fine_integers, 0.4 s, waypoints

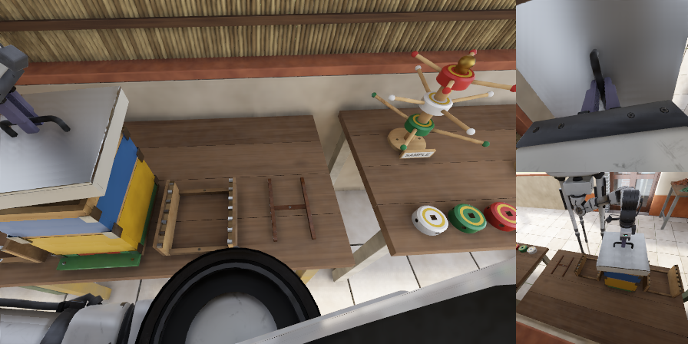R 678 321 400, 0 0 -100, -99 10 0, 12. Base. Head -15 54. Camera 241 -18 710, 56 -15 -81, -26 -97 0
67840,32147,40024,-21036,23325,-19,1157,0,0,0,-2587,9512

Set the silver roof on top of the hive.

66230,34363,38996,-19947,24165,40,0,-1,0,1,-2579,9502
